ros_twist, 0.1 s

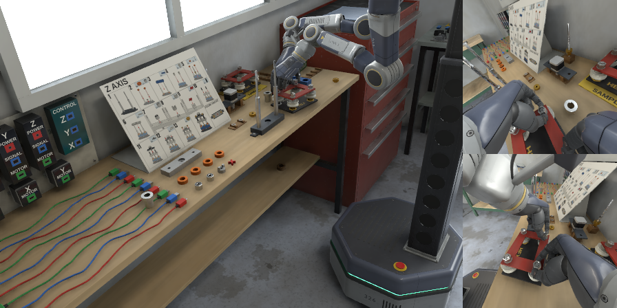R 464 49 80, -51 13 -85, 25 97 0, 7, tips 15 30 125, 15 61 126, 6 43 74, -10 40 66, -22 39 59. L 479 150 80, 30 -10 -95, -32 -95 0, 6, tips 15 -31 124, 15 -62 126, 6 -43 73, -10 -40 65, -21 -39 59. Base. Camera -336 1414 698, 56 -65 -51, -79 -61 -8

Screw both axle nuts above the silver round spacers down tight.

right_twist: {linear: {x: 0.000, y: 0.000, z: 0.000}, angular: {x: 0.00, y: 0.01, z: -0.38}}
right_gripper: {position: 0.000}
right_thumb: {thumb_x: 0.000, thumb_y: 0.000, thumb_z: 0.000}
right_index: {index_x: 0.000, index_y: -0.014, index_z: 0.001}
right_middle: {middle_x: 0.000, middle_y: 0.000, middle_z: 0.000}
right_ring: {ring_x: 0.000, ring_y: 0.000, ring_z: 0.000}
right_little: {little_x: 0.000, little_y: 0.000, little_z: 0.000}
left_twist: {linear: {x: 0.000, y: 0.000, z: 0.000}, angular: {x: 0.00, y: 0.00, z: -0.35}}
left_gripper: {position: 0.000}
left_thumb: {thumb_x: 0.007, thumb_y: -0.009, thumb_z: 0.001}
left_index: {index_x: 0.000, index_y: 0.000, index_z: 0.000}
left_middle: {middle_x: 0.000, middle_y: 0.000, middle_z: 0.000}
left_ring: {ring_x: 0.000, ring_y: 0.000, ring_z: 0.000}
left_little: {little_x: 0.000, little_y: 0.000, little_z: 0.000}
cmd_vel: {linear: {x: 0.000, y: 0.000}, angular: {z: 0.00}}
